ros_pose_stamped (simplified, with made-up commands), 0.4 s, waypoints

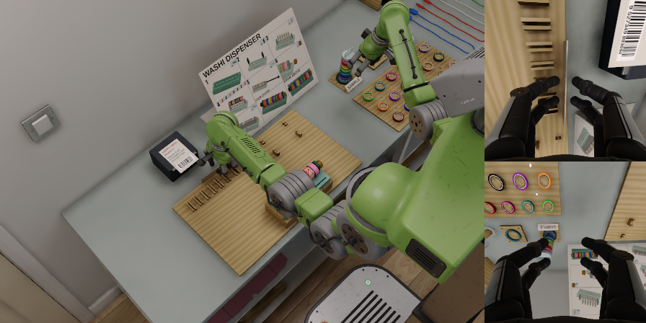R 543 -386 211, 28 0 -96, -1 100 0, 50, tips 19 -33 147, 18 33 147, -18 33 147, -18 -34 147. L 660 144 56, 18 -1 -98, 98 -4 18, 18, tips 18 17 147, 18 -17 147, -18 -17 147, -18 17 147. Base. Camera -86 640 1462, 42 -33 -84, -68 -74 -5
right_pose: {position: {x: 0.5431, y: -0.3857, z: 0.2108}, orientation: {x: -0.006, y: 0.990, z: -0.001, w: 0.141}}
right_gripper: {position: 0.0503}
right_thumb: {thumb_x: 0.0186, thumb_y: -0.0330, thumb_z: 0.1466}
right_index: {index_x: 0.0184, index_y: 0.0333, index_z: 0.1465}
right_middle: {middle_x: -0.0184, middle_y: 0.0335, middle_z: 0.1468}
right_ring: {ring_x: -0.0184, ring_y: -0.0338, ring_z: 0.1470}
left_pose: {position: {x: 0.6598, y: 0.1442, z: 0.0563}, orientation: {x: 0.717, y: 0.692, z: 0.062, w: 0.064}}
left_gripper: {position: 0.0179}
left_thumb: {thumb_x: 0.0183, thumb_y: 0.0173, thumb_z: 0.1467}
left_index: {index_x: 0.0184, index_y: -0.0166, index_z: 0.1470}
left_middle: {middle_x: -0.0184, middle_y: -0.0173, middle_z: 0.1466}
left_ring: {ring_x: -0.0184, ring_y: 0.0169, ring_z: 0.1467}
base: {forward: 0.0000, left: 0.0000, turn_left: 0.000}

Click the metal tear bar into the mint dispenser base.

right_pose: {position: {x: 0.5428, y: -0.3855, z: 0.2107}, orientation: {x: -0.006, y: 0.990, z: -0.001, w: 0.140}}
right_gripper: {position: 0.0500}
right_thumb: {thumb_x: 0.0186, thumb_y: -0.0335, thumb_z: 0.1465}
right_index: {index_x: 0.0184, index_y: 0.0342, index_z: 0.1462}
right_middle: {middle_x: -0.0184, middle_y: 0.0342, middle_z: 0.1468}
right_ring: {ring_x: -0.0184, ring_y: -0.0342, ring_z: 0.1470}
left_pose: {position: {x: 0.6630, y: 0.1437, z: 0.0403}, orientation: {x: 0.719, y: 0.689, z: 0.062, w: 0.061}}
left_gripper: {position: 0.0183}
left_thumb: {thumb_x: 0.0183, thumb_y: 0.0172, thumb_z: 0.1467}
left_index: {index_x: 0.0184, index_y: -0.0165, index_z: 0.1470}
left_middle: {middle_x: -0.0184, middle_y: -0.0179, middle_z: 0.1467}
left_ring: {ring_x: -0.0184, ring_y: 0.0166, ring_z: 0.1468}
base: {forward: 0.0000, left: 0.0001, turn_left: 0.001}
